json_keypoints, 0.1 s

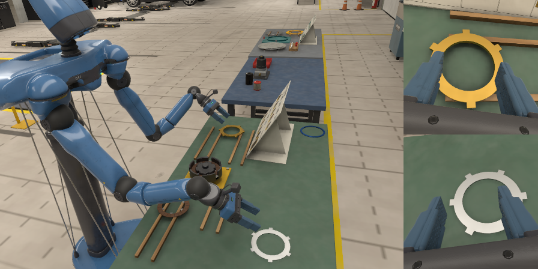R 819 -251 95, 82 15 -55, 17 -98 0, 64. L 534 478 88, 80 -11 -59, -14 -99 0, 64. Base. Camera 918 -1006 848, -29 82 -49, 95 30 -6
{"right": {"points": [719.8, -268.3, 160.5, 811.3, -209.3, 94.8, 825.9, -292.1, 94.5]}, "left": {"points": [438.5, 491.9, 158.8, 528.3, 436.7, 87.5, 540.2, 520.2, 87.7]}, "base": [0.0, 0.0, 0.000]}

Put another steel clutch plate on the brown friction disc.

{"right": {"points": [731.4, -278.8, 152.6, 825.5, -223.4, 87.4, 837.3, -306.6, 87.9]}, "left": {"points": [438.4, 492.2, 158.7, 528.2, 436.9, 87.5, 540.1, 520.4, 87.6]}, "base": [0.0, -0.1, 0.000]}
